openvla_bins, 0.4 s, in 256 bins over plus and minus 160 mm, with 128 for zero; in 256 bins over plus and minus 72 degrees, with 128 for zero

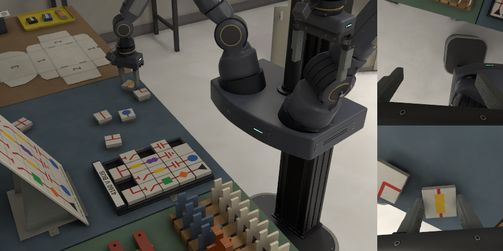R -218 -160 1675, 4 82 57, -90 -22 37, 47. L 277 -130 962, 4 82 57, -60 -44 66, 110. Base. Camera 850, -4 -82 -57

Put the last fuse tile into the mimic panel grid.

128 121 123 128 128 128 86 128 128 128 128 128 128 255 128 128 128
